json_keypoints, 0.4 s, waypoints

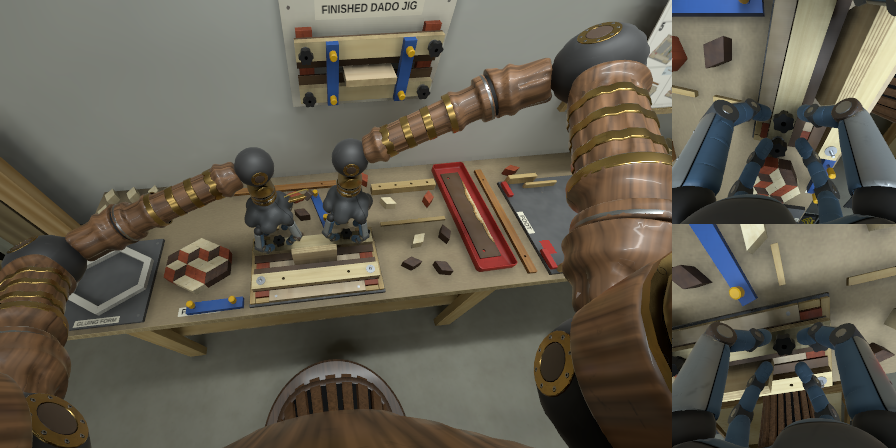R 554 -97 72, -1 0 -100, -85 -53 1, 56, tips 0 -38 179, 38 0 178, 0 37 178, -38 0 178. L 555 109 73, 0 0 -100, -52 -85 0, 57, tips 0 38 179, 38 0 179, 0 -38 178, -38 0 179. Base. Camera 108 -9 783, 55 -7 -83, -13 -99 0
{"right": {"points": [555.5, -97.2, 192.5, 585.8, -77.0, 72.1, 521.9, -117.4, 72.9], "thumb": [0.0, -37.7, 178.5], "index": [38.0, -0.1, 178.3], "middle": [0.0, 37.5, 178.4], "ring": [-37.5, -0.5, 178.4]}, "left": {"points": [555.2, 108.9, 193.0, 534.9, 75.9, 73.0, 575.3, 141.6, 72.9], "thumb": [0.0, 38.5, 178.7], "index": [37.6, -0.2, 178.6], "middle": [-0.1, -38.3, 178.4], "ring": [-37.5, 0.2, 178.6]}, "base": [0.0, 0.0, 0.000]}

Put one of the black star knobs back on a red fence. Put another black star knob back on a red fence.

{"right": {"points": [555.5, -97.1, 167.5, 581.5, -79.7, 47.2, 526.6, -114.3, 47.8], "thumb": [0.0, -32.3, 177.5], "index": [31.5, -0.1, 177.3], "middle": [0.0, 30.2, 177.4], "ring": [-30.3, -0.4, 177.5]}, "left": {"points": [555.5, 109.5, 168.0, 538.1, 80.9, 48.0, 573.1, 137.7, 48.0], "thumb": [0.0, 32.1, 177.7], "index": [31.4, -0.2, 177.6], "middle": [-0.1, -32.8, 177.4], "ring": [-31.3, 0.2, 177.6]}}
